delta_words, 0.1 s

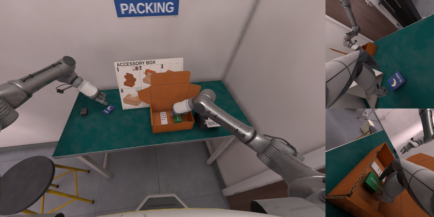R 86 633 474, -8 93 36, -99 -3 -13, 24, tips 14 20 134, 16 75 136, 7 47 73, -11 44 65. L -373 573 535, 20 94 28, -85 3 52, 41, tips 12 -11 134, 16 -90 136, 7 -47 80, -11 -43 71. Base. Head -3 50. Camera 674, 0 77 64, 100 0 0

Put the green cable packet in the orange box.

R down 18 near 1 tipaway 0 close 15t500505499i501494499m500500500r500500500 L right 0t500501500i500500500m500500500r500500500 B500500500 E499500
